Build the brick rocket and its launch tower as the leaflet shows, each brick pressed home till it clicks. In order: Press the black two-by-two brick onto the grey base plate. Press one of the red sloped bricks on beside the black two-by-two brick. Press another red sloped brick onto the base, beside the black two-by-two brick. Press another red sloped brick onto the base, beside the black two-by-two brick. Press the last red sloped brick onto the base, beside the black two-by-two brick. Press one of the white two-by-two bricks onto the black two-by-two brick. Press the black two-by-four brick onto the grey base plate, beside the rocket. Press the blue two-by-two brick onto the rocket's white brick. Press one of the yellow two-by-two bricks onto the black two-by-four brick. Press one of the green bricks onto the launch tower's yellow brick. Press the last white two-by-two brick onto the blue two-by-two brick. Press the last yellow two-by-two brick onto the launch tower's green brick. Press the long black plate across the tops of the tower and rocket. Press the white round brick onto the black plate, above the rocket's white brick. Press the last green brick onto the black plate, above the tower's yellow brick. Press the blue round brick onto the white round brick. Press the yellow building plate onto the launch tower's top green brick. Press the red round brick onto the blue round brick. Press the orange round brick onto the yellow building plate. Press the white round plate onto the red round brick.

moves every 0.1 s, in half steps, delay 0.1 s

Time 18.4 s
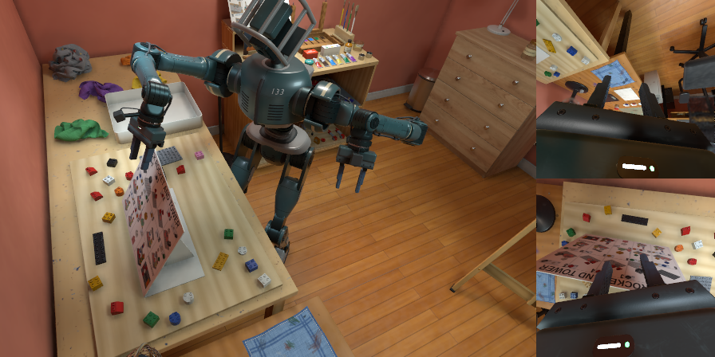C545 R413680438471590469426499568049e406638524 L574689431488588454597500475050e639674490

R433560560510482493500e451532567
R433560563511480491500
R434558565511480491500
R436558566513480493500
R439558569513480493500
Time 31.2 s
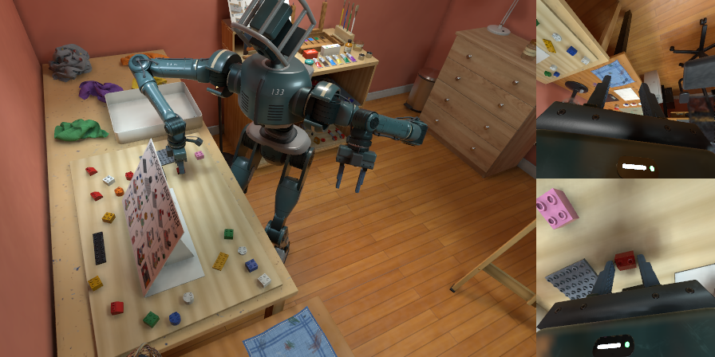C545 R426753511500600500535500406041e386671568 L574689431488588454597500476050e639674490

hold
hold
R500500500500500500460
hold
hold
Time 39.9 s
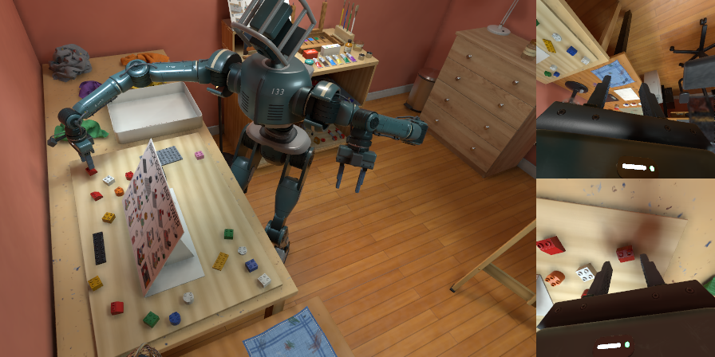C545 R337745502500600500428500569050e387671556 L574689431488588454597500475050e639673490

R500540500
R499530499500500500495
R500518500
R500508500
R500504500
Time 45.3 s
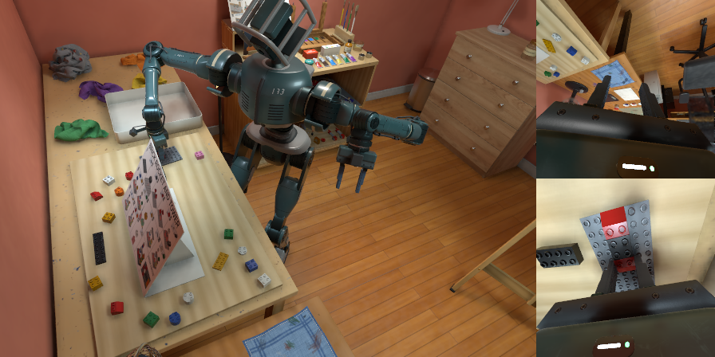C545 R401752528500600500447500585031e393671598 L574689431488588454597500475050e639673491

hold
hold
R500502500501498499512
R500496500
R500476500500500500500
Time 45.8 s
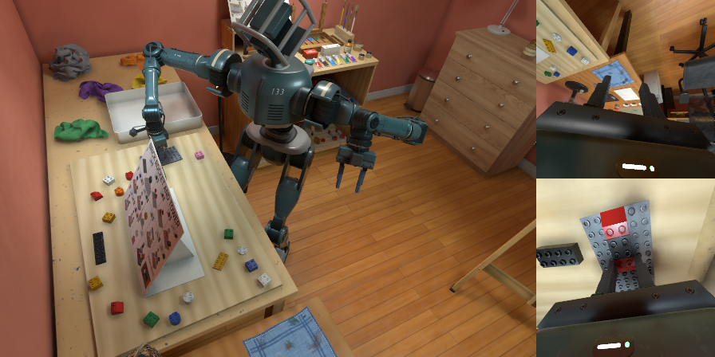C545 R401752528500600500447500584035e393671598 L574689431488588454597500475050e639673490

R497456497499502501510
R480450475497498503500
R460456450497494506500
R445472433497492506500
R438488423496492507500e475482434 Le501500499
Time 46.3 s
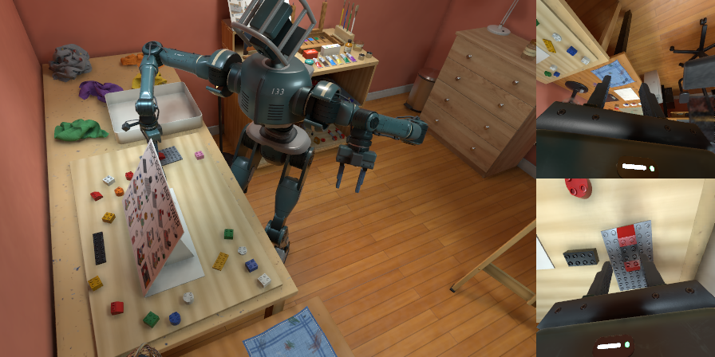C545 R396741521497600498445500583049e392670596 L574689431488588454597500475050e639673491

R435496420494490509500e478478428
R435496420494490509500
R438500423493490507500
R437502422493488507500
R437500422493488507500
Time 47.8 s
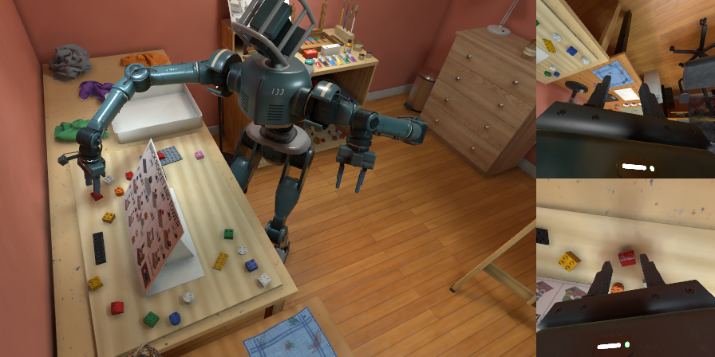C545 R353744469485598484428500569049e389669544 L574689431488588454597500475050e639673491

hold
R499520501
R499540501500500500496
R500544503
R500536500500498500496
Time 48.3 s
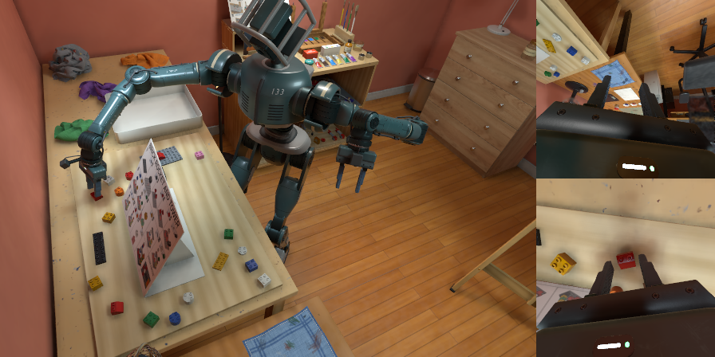C545 R353749469485598484428500569045e389671544 L574689431488588454597500475050e639673491

R500524500
R500514500500500500500
hold
hold
R500500500500500500460
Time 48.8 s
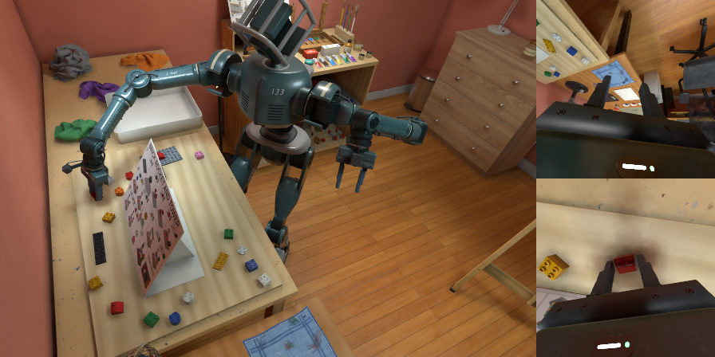C545 R353754469485598484428500569041e390673542 L574689431488588454597500475050e639673491

hold
hold
hold
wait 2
R503476506500496500500
R507454515500488500500
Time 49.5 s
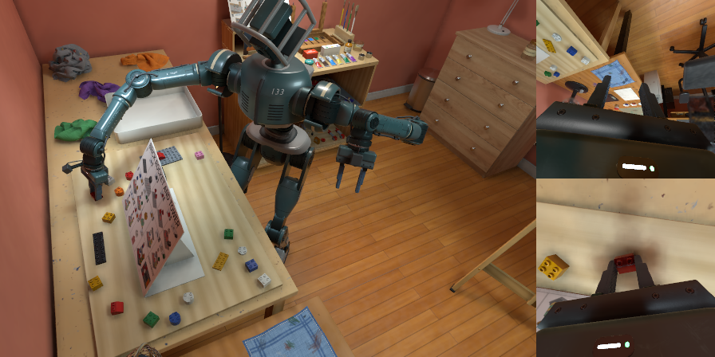C545 R353754469485598484428500569031e390673542 L574689431488588454597500475050e639673491

R518444542500472500500
R532452573500458500500
R542462591500448500500
R549472598500442500500e499488619
R554482600501438499500e509496617
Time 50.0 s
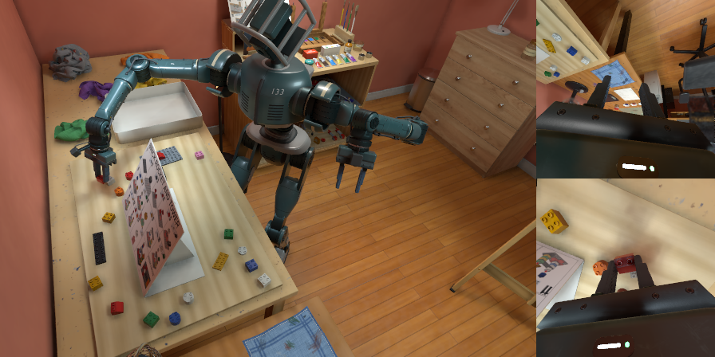C545 R360741483489597480410500545031e386667564 L574689431488588454597500475050e639673491

R556488600501436499500e517506612
R558494601501434499500
R558500601501436499500
R559506600501438499500
R562512597501442499500
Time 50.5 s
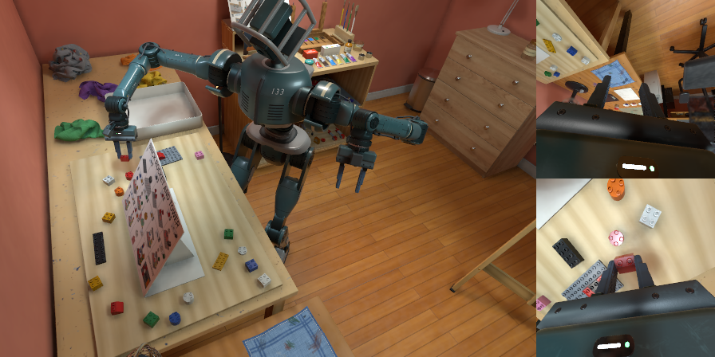C545 R375738510503597477401500487031e391669594 L574689431488588454597500475050e639673491

R559522585501450499500
R549528570501462499500e538514556
R536532549501476499500e526512536
R520532528501488499500e514506520
R509532514
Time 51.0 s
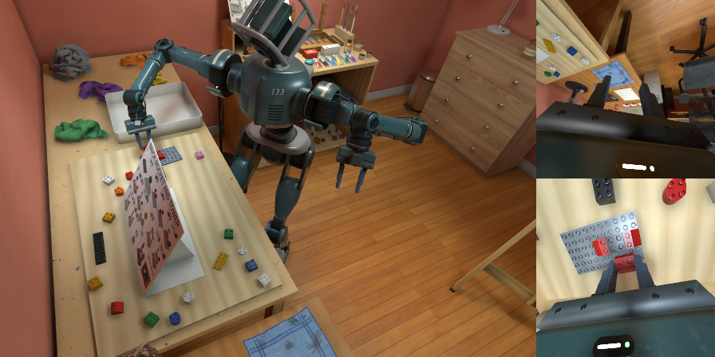C545 R389743531512597480414500449031e401672612 L574689431488588454597500475050e639673490

R501524504
R501514501
hold
hold
hold
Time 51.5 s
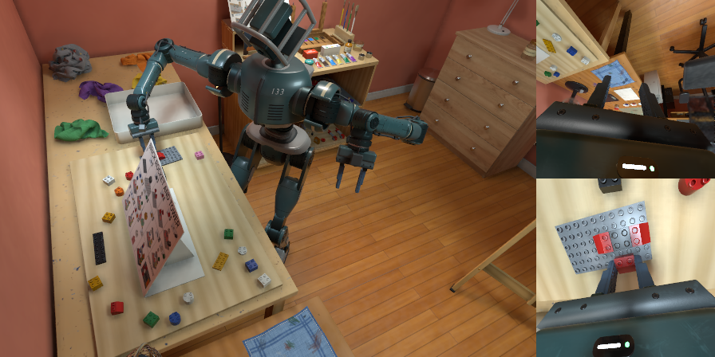C545 R390748532513597481415501447031e402672612 L574689431488588454597500475050e639673491

R504500493
R508502486
R507502487
R503502491
R500504497
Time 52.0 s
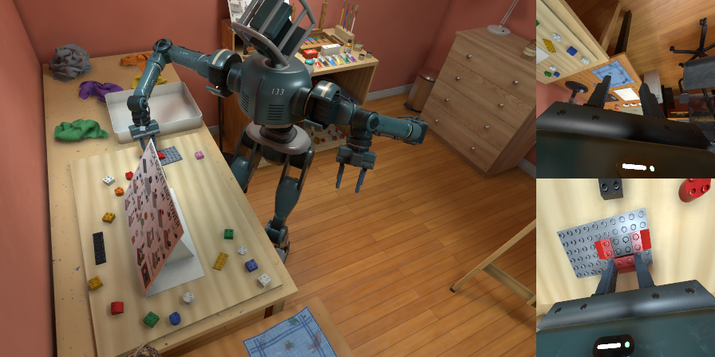C545 R391749530512597481415501447031e400672610 L574689431488588454597500476050e639673491

R500508500
R500508500
R500508500
R500510500
R500514500
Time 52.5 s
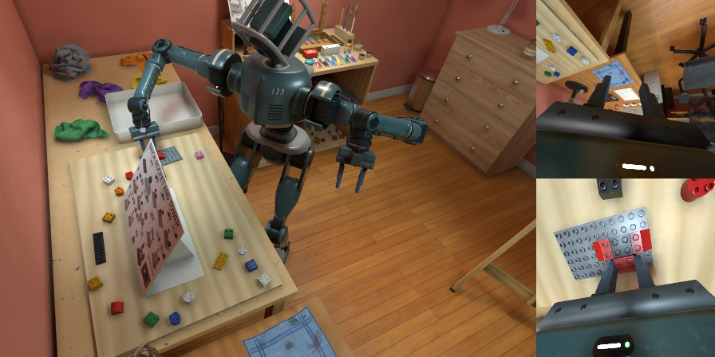C545 R391751530512597481415501447031e400672609 L574689431488588454597500475050e639673491

R500516503
R501518504503500500500
hold
hold
R500508503501500499500
R501502501500500500500
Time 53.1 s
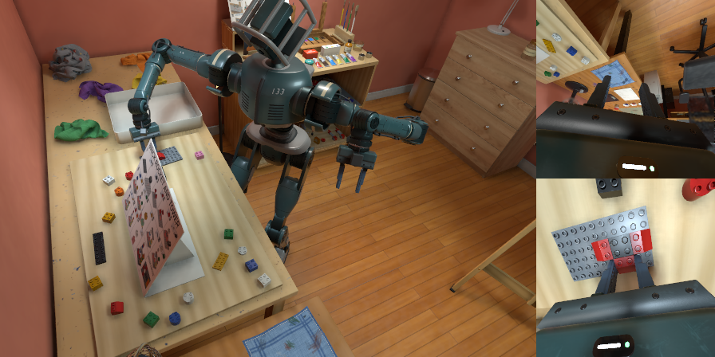C545 R391752530512597481415501447031e399672609 L574689431488588454597500475050e639673491

hold
hold
R500502500
hold
R500502500500500500512
hold
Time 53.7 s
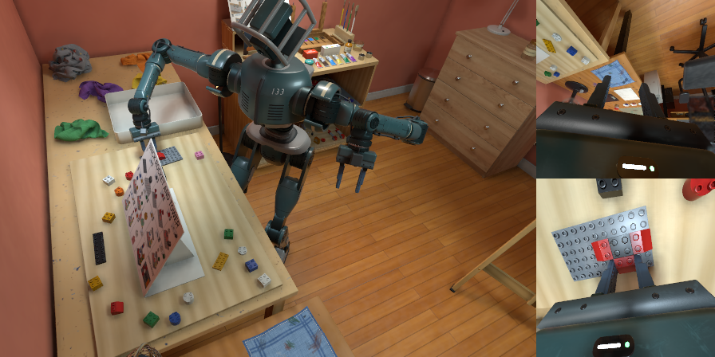C545 R392752530512597481415501447031e399672609 L574689431488588454597500475050e639673491

R500500500
hold
R500494500 L500498500
R500474500 L501484501
R500452500501494501507 L503468500
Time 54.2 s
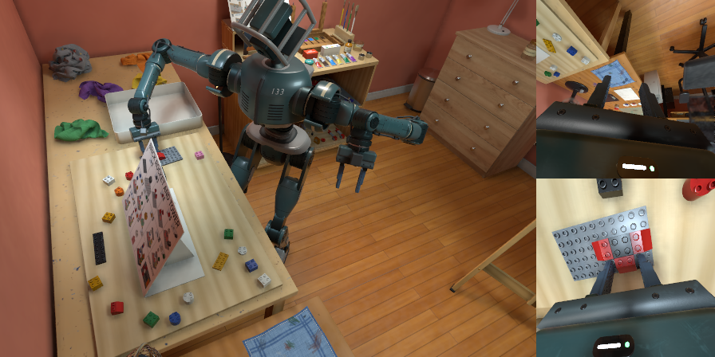C545 R392751530513597481415501447043e400672609 L574689431488588454597500475050e639673491

R500436503507474507500 L503458500
R500432506514454511500 L500456500e490496468
R502434507517442517500 L500460500
R500438506517440520500 L500470500
R500442506514440520500 L501484499
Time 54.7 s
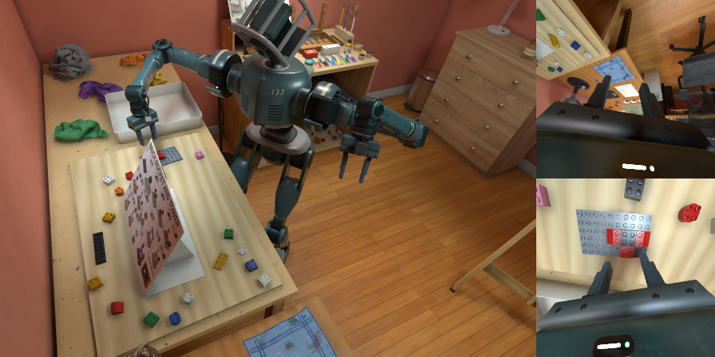C545 R392733531507600494439500421050e399672609 L574678431488588454597500475050e637672484

R499444504513440521500
R497446503509440523500
R497446500506440523500
R497446500505438524500
R499446499500440525500
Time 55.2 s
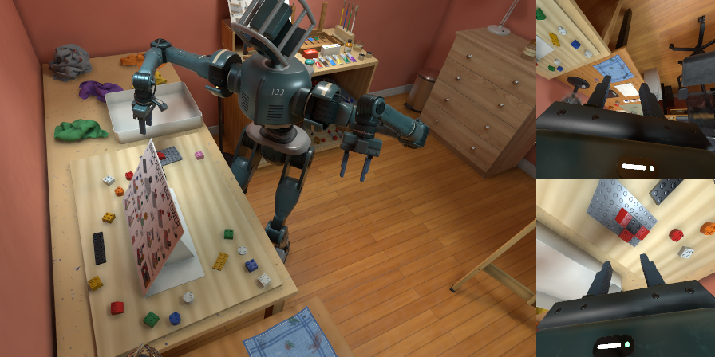C545 R391718532486599501492500400050e397670606 L574676431488588454597500475050e637671483

R499446499496440524500
R500444497495440523500e516516521
R500440494492440523500e519520521
R501440493490442521500
R503442494489446520500
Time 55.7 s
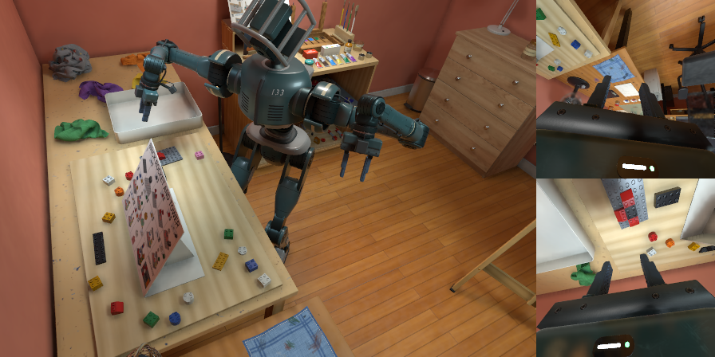C545 R391702531468593482548499412050e401673611 L574676431488588454597500475050e637671483

R504446496490454516500
R503452494493468510500
R503462497496480504500
R501478499
hold
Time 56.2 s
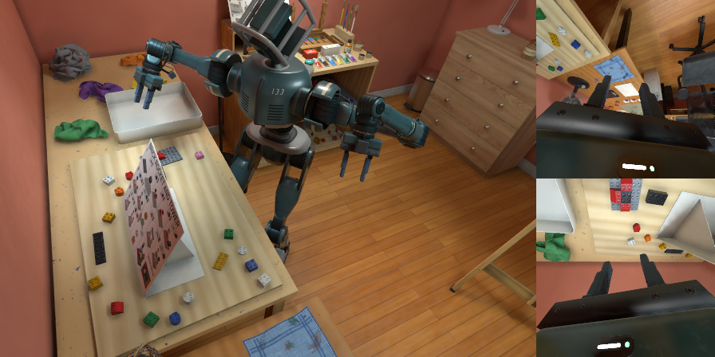C545 R392689530467588465573500432050e404676615 L574677431488588454597500476050e637671483

hold
hold
B500500499
B500503494
B500506486
B499510478
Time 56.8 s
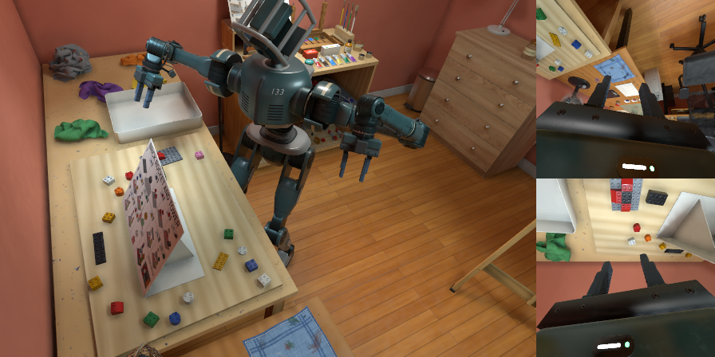C545 R392689531467588466572500431050e405676616 L573676430488588454597500474050e637671482

B498513472
B498517465
B498520458
B498523452
B498525446
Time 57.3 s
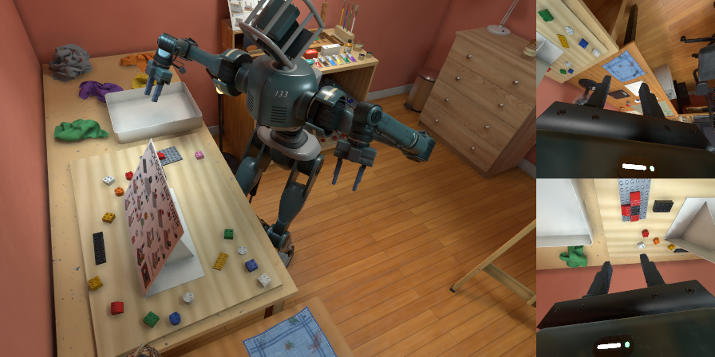C545 R399689544463588470562500422050e421676625 L565677420482588456592500462050e635671466

B498528441
B497531435
B497533431
B498534428
B498535424
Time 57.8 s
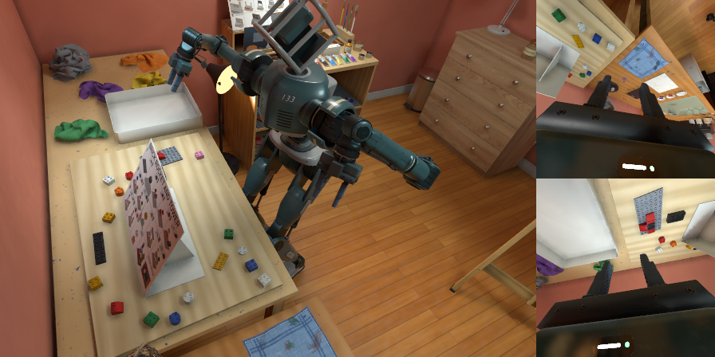C545 R416689566457588480542500409050e455676639 L548677406472588462581500441050e627671434

B498537421
B498538419
B497539417
B497539417
B498539417
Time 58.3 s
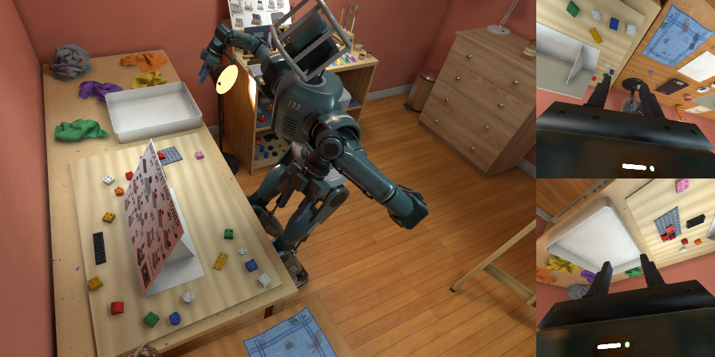C545 R444689586453588494513500401050e503676644 L521677394462588472559500419050e605671397

R500500500 B498539417
B498538418
B497538420
B497537422
B498535426
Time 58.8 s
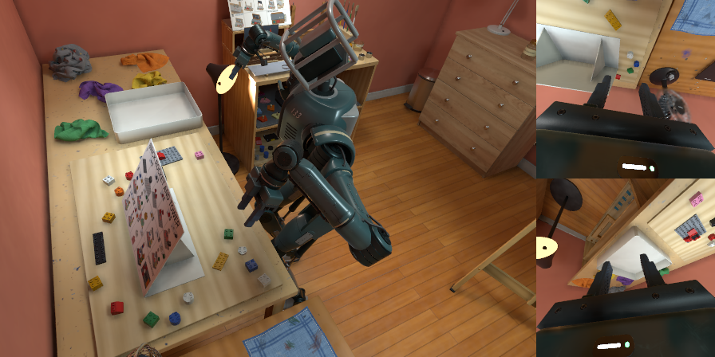C545 R477689598453588509481500402050e551676634 L492677391455588485531500405050e573671368

B498532430
R499502503500500500500 L499500503 B498531434
B498529438
B498526444
B497523450
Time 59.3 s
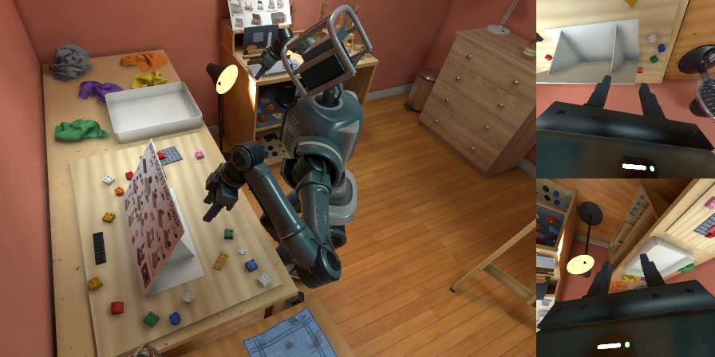C545 R506689599457588520457500410050e588676615 L468677395453588497506500400050e539671352

B497521456
R500500500 B498518461
B499515469
B499511476
B499508483
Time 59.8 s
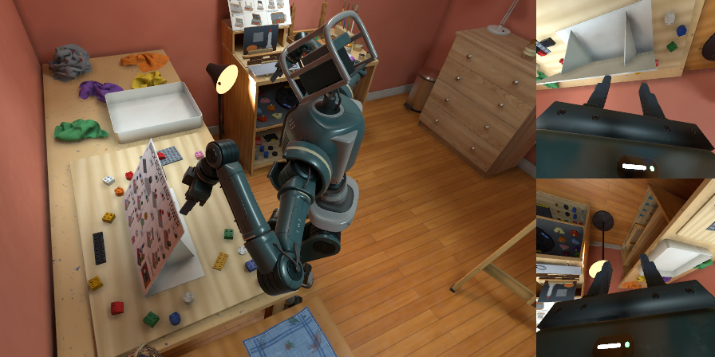C545 R522689596460588527444500417050e608676598 L454677400453588504492500400050e517671347

B499504490
hold
hold
hold
hold
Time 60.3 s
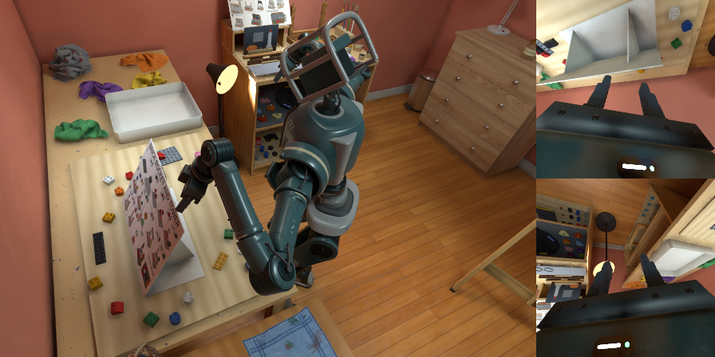C545 R525689596461588527442500418050e611676595 L452677401453588506489500401050e512671346

L485504487500484497500
L466508473499466496500
L455516464499450493500
L450522458501438492500
L454528457501434492500
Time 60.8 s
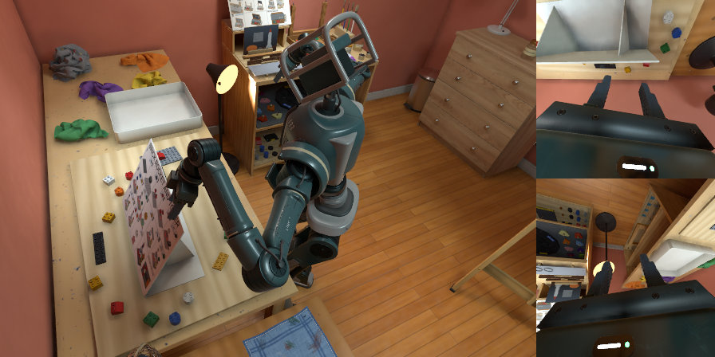C545 R525689596461588528442500418050e611676595 L445679395457590493518501402050e508669347

L458532459502432493500
L461536462504430492500
L464536467505430494500
L467538470505432494500
L471538472506432495500
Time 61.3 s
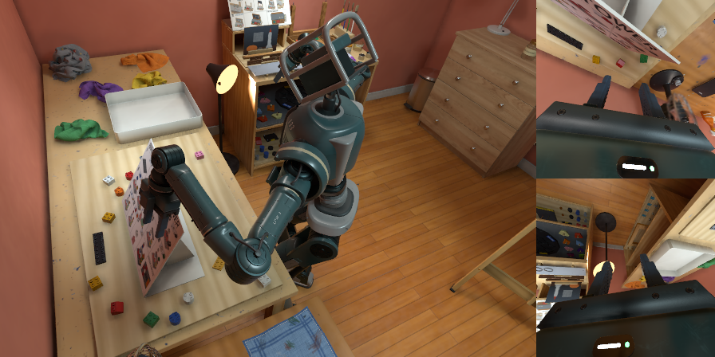C545 R525689596461588528442500418050e611676595 L434689385476594474574500433050e498667351

L472538474508430497500
L475540474508430497500
L474540477509432498500
L474540480510432500500
L474540480508432501500
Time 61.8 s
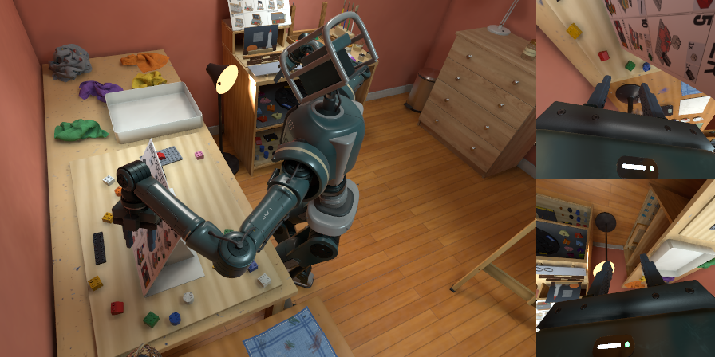C545 R525689596461588528442500418050e611676595 L426699378498596473600500492050e490667355

L474542480510430503500e483498514
L475542481508430504500e487500510
L474542482509432505500e487504510
L472546481508432507500e487508510
L472546481506432508500e490506510
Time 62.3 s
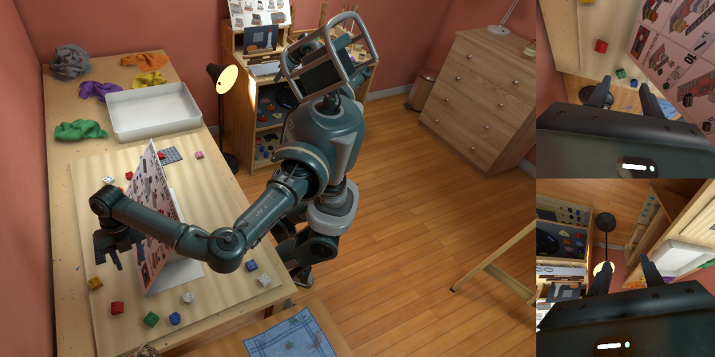C545 R525689596461588527442500418050e612676594 L419711373510598485584500555050e485668358

L474546482506432508500e491506507
L472548481506430508500
L471550479505430509500
L471552479503432510500
L470556478501432512500
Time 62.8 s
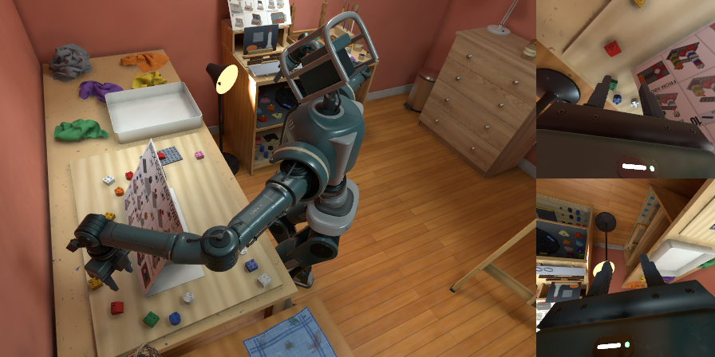C545 R525689596461588528442500418050e611676595 L411725368509600497533500595050e482670361

L467558477500432510500
L469556476499438508500
L473554478499446508500
L481550485498464507500
L487542490498484504500
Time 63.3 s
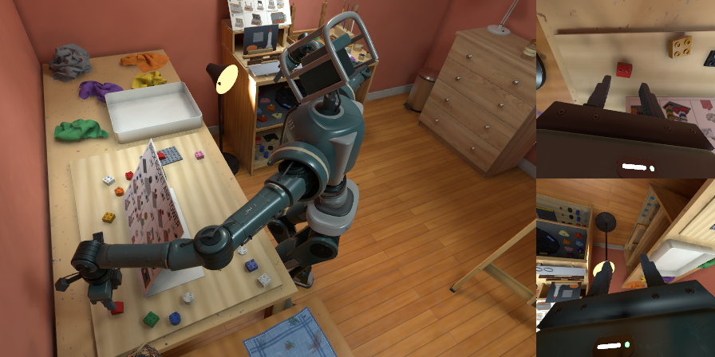C545 R525689596461588527442500418050e611676595 L404740362501600501476500597050e478674364

L492524493
hold
hold
hold
L507506502
L511516504500500500495
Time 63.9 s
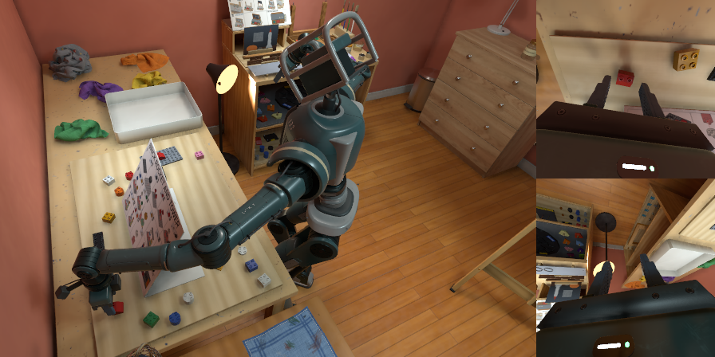C545 R525689596461588528442500418050e611676595 L402744361500600500473500596050e476676366

L508532501
L503542500502500499495
L500534500
L500516500
L500504500
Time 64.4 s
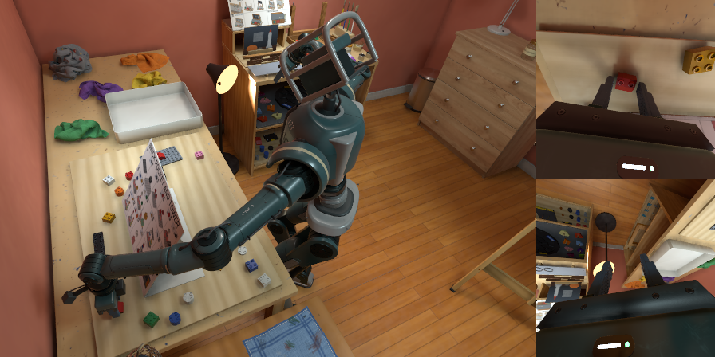C545 R525689596461588528442500418050e611676595 L404752361501600501473500596041e477679366

L500502500
hold
L500500500500500500460
hold
hold
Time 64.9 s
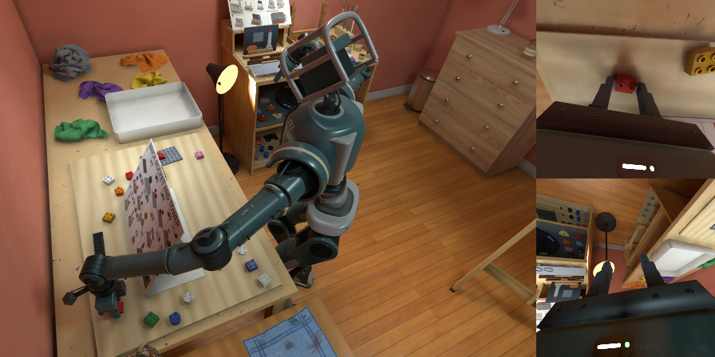C545 R525689596461588528442500418050e611676595 L404753361500600501473500596038e476679367

hold
hold
hold
L500478503500502500500
L498454507500504500500
L493436523500510500500
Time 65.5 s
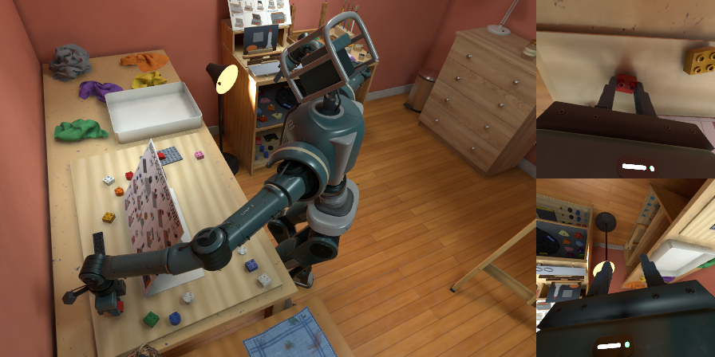C545 R525689596461588528442500418050e611676595 L404751361500600500473500596030e477678366

L489428541500516500500
L485424555500520500500
L484428558500522500500e483474511
L482430562500524497500
L482428562502524499500
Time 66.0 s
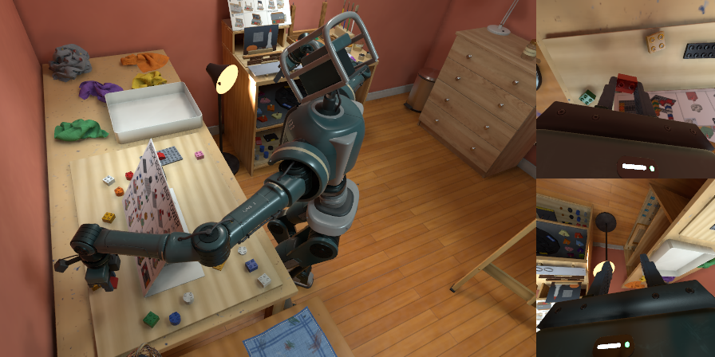C545 R525689596461588528442500418050e611676595 L401732372500600500488500599030e476672366

L482430562500524500500
L484432561500522500500
L483436559500518500500
L485446552500514500500
L489464541500510500500
